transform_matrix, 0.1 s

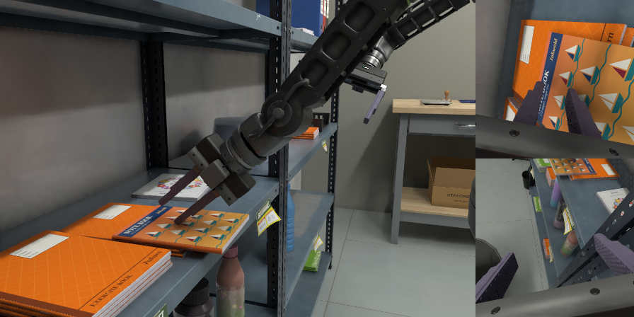R 452 -240 187, 28 68 -67, 94 -6 34, 110. L 688 241 50, 76 4 -65, -65 -4 -76, 32. Camera 342 850 291, 34 -92 -21, -94 -35 -1
right matrix: -0.193 0.939 0.283 0.452 0.729 -0.056 0.682 -0.240 0.657 0.338 -0.674 0.187; gripper: 0.110
left matrix: 0.055 -0.651 0.757 0.688 -0.998 -0.038 0.040 0.241 0.003 -0.758 -0.652 0.050; gripper: 0.032

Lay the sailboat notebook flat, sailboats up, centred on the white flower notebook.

right matrix: -0.194 0.939 0.284 0.452 0.729 -0.056 0.682 -0.240 0.656 0.339 -0.674 0.187
left matrix: 0.047 -0.652 0.757 0.683 -0.999 -0.032 0.034 0.243 0.002 -0.758 -0.653 0.066; gripper: 0.034
